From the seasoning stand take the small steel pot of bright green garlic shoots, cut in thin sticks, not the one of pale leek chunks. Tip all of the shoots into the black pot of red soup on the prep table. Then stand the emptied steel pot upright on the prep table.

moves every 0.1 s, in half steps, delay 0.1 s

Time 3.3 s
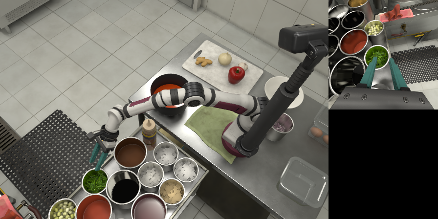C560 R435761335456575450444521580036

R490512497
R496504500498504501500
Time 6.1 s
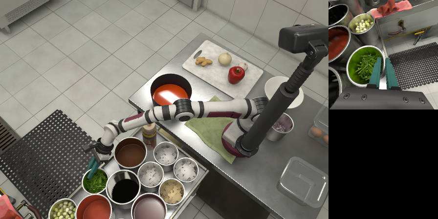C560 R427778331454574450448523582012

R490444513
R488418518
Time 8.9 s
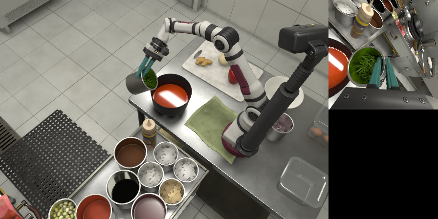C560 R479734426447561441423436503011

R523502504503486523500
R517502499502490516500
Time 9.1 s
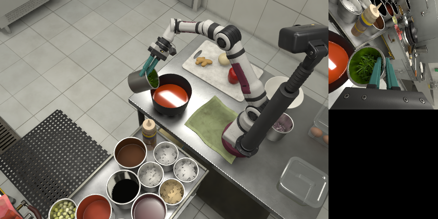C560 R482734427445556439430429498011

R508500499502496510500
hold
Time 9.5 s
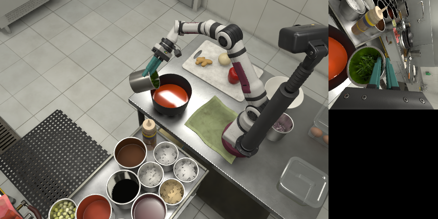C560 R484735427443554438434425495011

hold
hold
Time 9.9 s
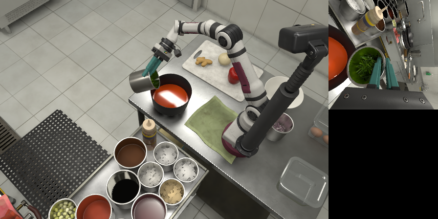C560 R484735427443554438434425495011

R513500499499498518500
R520502496500496526500
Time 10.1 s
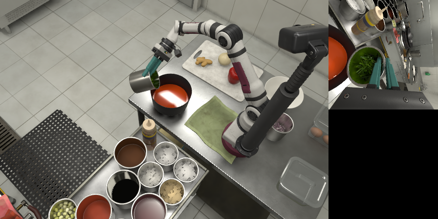C560 R485735427441551437438422495011

R524502496502496532500
R527500498503498533500
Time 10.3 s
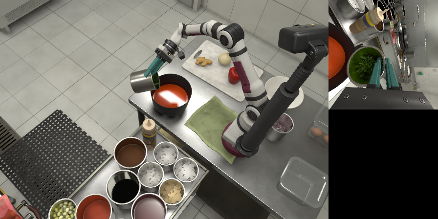C560 R487735426437544436447416494011

R525498498503498533500
R525498498502496532500
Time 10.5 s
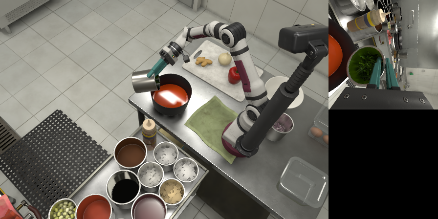C560 R490735426432537437458409493011

R525498498502496532500
R525496498501498530500
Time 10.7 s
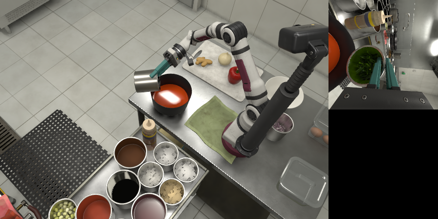C560 R493735426429529436469405492011

R525496498501498530500
R525496498502498532500
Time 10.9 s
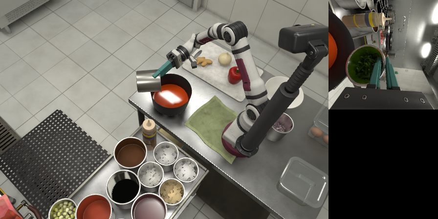C560 R496734426426521436480402491011

R526496500502500532500
R526496500501500530500
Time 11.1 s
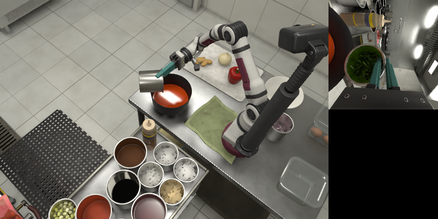C560 R498734426424513436492401490012

R525498498501500530500
R525500498504500531500
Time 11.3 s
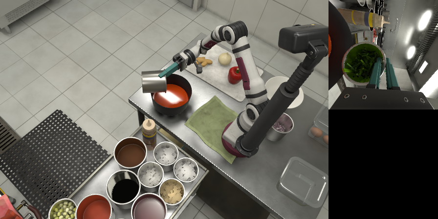C560 R501734426423505436502401490012

R525500498504500531500
R525502498501500530500
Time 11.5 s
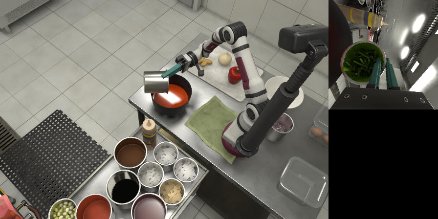C560 R504734426423497436514402488012

R523504499501502530500
R523504499502502532500
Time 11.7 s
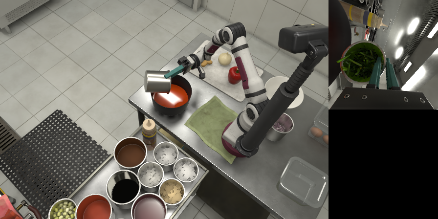C560 R507734426423488437524404488012

R523504499504502531500
R522504500503502529500
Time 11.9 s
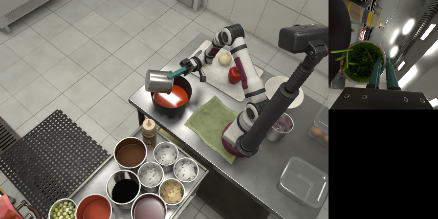C560 R510735426425480437535407487012

R519504499502502527500
R514502498502502521500
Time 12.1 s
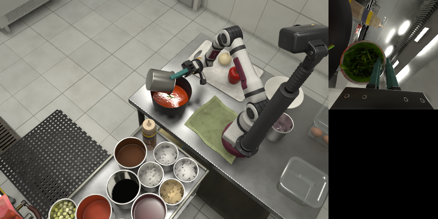C560 R512736426426473438544412486012

R508500499502502514500
R504500498
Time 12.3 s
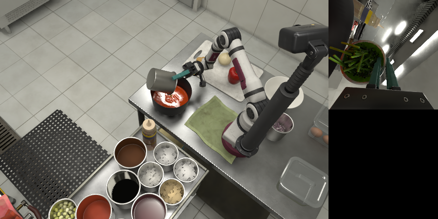C560 R513736425428469438550415485012

hold
hold
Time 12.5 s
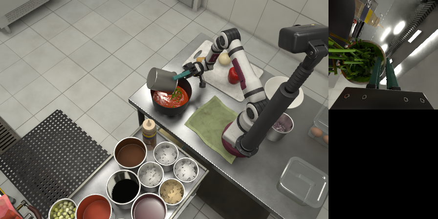C560 R514736425428468438551416484012

hold
R500498500499500503500
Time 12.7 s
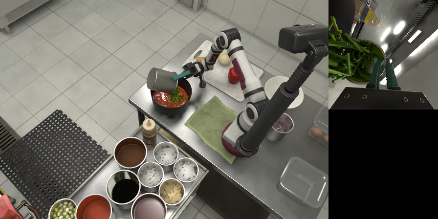C560 R514736425428468438551416484012

hold
hold
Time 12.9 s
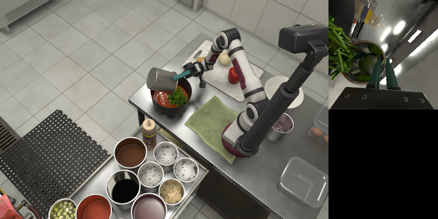C560 R514736425428467439552416485012

hold
hold
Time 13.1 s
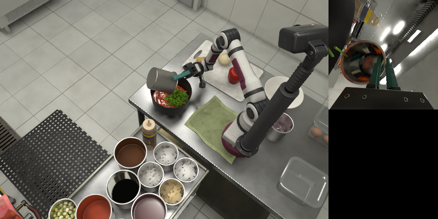C560 R514736425428467439552416485012

hold
hold
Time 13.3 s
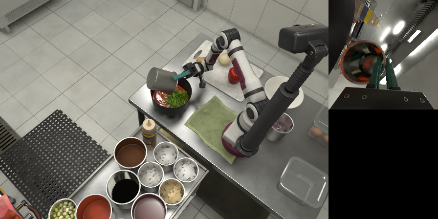C560 R514736425428467439552416485012

hold
hold
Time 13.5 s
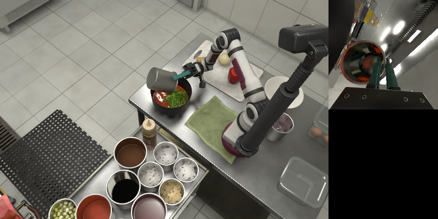C560 R514736425428467439552416485012

hold
hold
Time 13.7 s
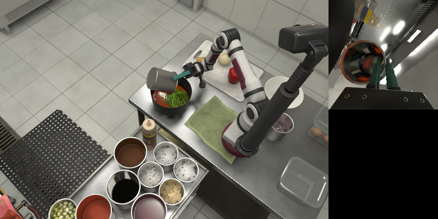C560 R514736425428467439552416485012

R499494498503502497500
R498490496506504489500
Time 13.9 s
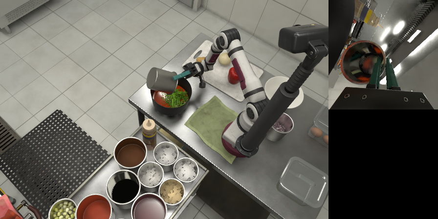C560 R514736425428467439552416484012

R496486495509504479500
R495484493512504471500
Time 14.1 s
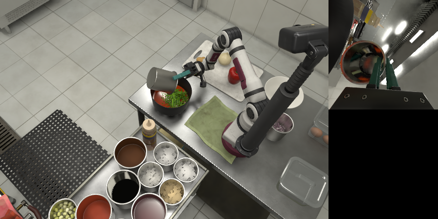C560 R513735425425474439546413481012

R500484494513504469500
R505486491512502467500
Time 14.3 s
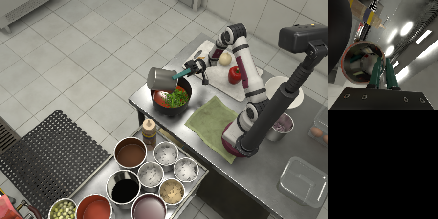C560 R513733424422486440535409476012

R512488487514500466500
R517490484515496468500
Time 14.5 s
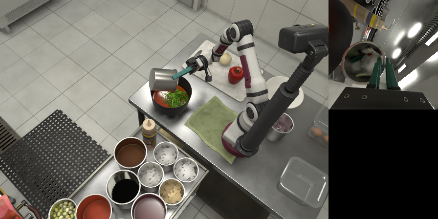C560 R514732423420500440522407471011

R523490486513494469500
R528490484512492467500
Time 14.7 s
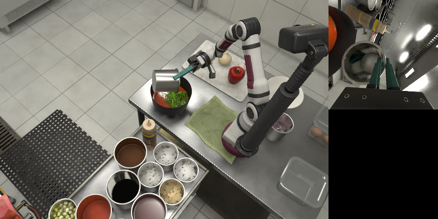C560 R516731421422513439511407466011

R531492485515490468500
R533494486515488468500
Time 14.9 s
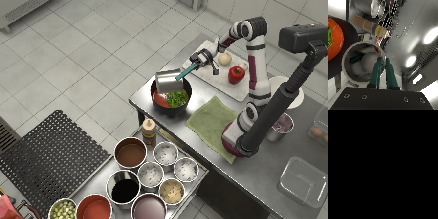C560 R519730420426527438499408461011

R536494487513486469500
R537494489514486471500
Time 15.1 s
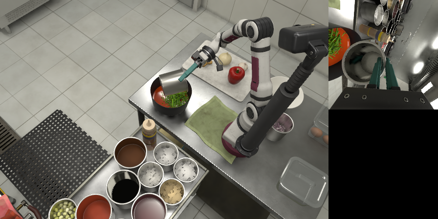C560 R523729418433539437490411456011

R538496493514484471500
R539496495516484470500
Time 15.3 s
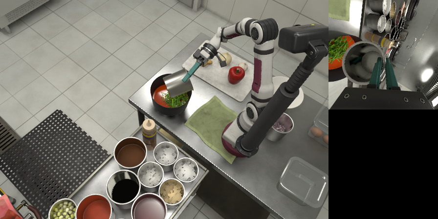C560 R527729417441550436482415450011

R539498499516484470500
R538498504515482472500
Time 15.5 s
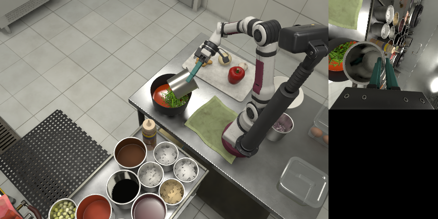C560 R532728417451560437475421444010

R537498506515482472500
R536500509516482472500
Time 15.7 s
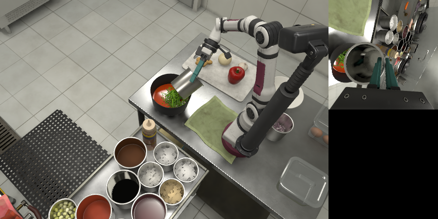C560 R536728418462568438471427438010

R536502513516482472500
R533502517516482472500
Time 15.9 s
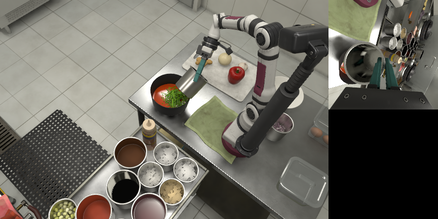C560 R540728419474576441468435431010

R530506520519482473500
R531510522519484473500
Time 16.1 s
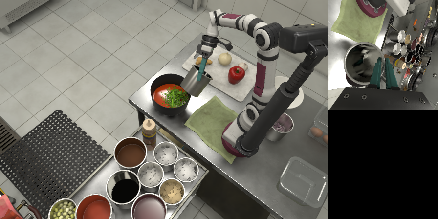C560 R543729421487582444466444425010

R530514525519484473500
R526518526522484474500
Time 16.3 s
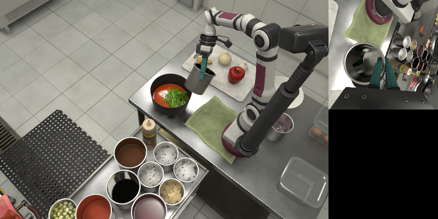C560 R547730424499587450465453419010

R524520527522486476500
R522520528522486476500
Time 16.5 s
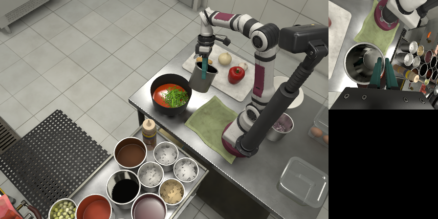C560 R550732426511590458466464413010

R520522527524488475500
R516524524526488474500
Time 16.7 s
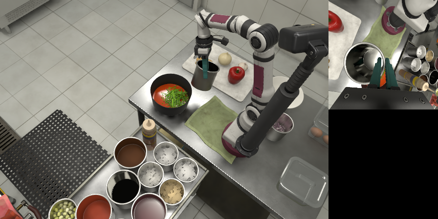C560 R552735430521592467467474409010

R513524521526490474500
R509528518527492476500
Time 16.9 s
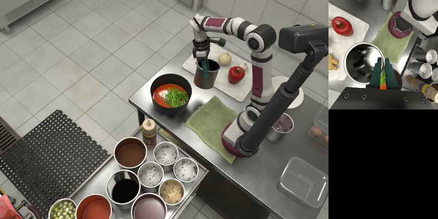C560 R554738432532592477469487406010

R505538513527494476500
R503552507525496477500
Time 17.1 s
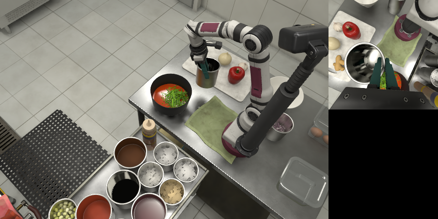C560 R555741434541590488471500404010

R502574504519498484500
R500592500511500491500
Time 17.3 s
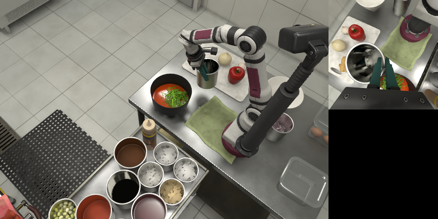C560 R555748435549587496473511404010

R497590499506500498500
R497576499
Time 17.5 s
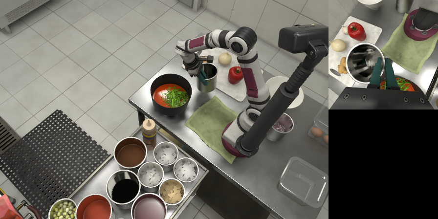C560 R555759435552586499474515405010

R499552498
R499528498
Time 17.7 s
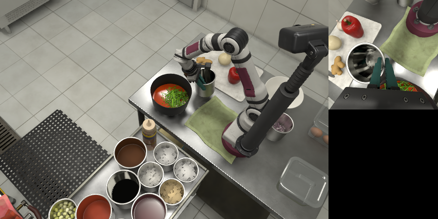C560 R555766434551586499474515405010

R500512500
hold
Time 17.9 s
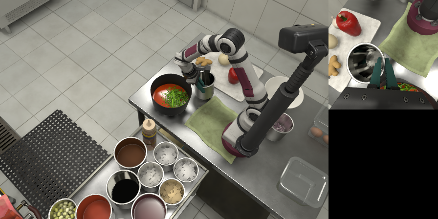C560 R555769434551586500474515405010

hold
hold
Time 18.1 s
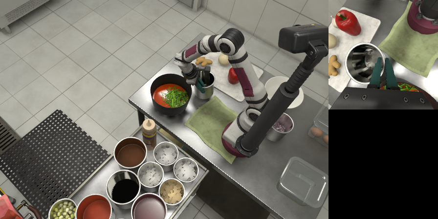C560 R555769434551586500474515405010

R500502500502500504500
R497504503505500511500
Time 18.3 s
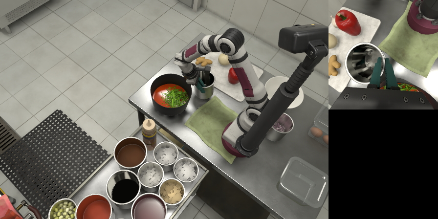C560 R555769434550586500474515405010

R495504504506500519500
R495504504506500521500
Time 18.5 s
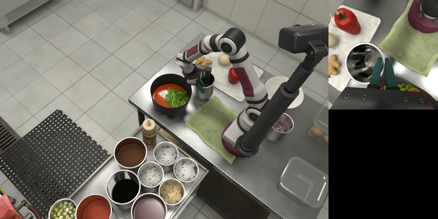C560 R554770435545589501473515405010

R497506503506502515500
R499508503
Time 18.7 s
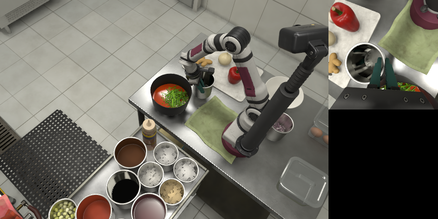C560 R554770435538592503472515405010

R500508500503500501500
R500500500500500500500
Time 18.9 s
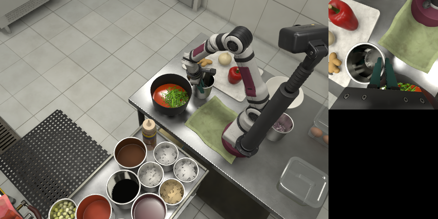C560 R554771435537593504471516406010

hold
R500498500500500500500
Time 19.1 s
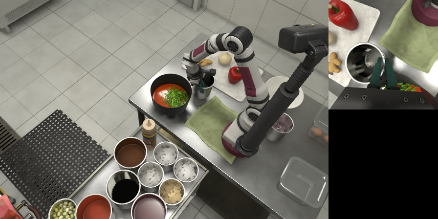C560 R554771435537593504471515406010

hold
hold
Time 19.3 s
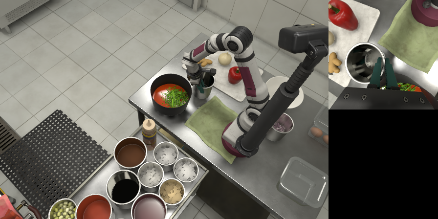C560 R554771435537593504471515406010

R500500500
R500500500502500499526
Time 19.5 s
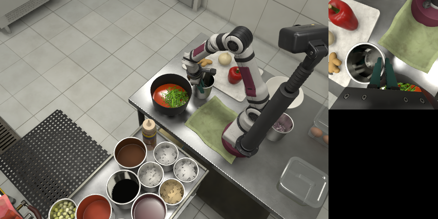C560 R554771435537593504471515406010

hold
hold
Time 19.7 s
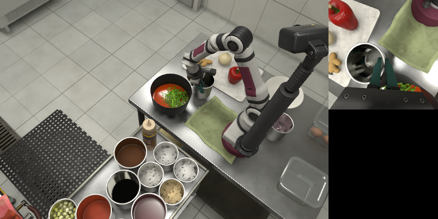C560 R554771435537593504471516406011

hold
hold
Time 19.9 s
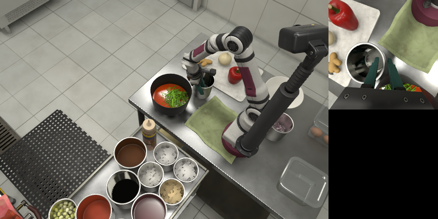C560 R554771435537593504471516406036

hold
R500498500
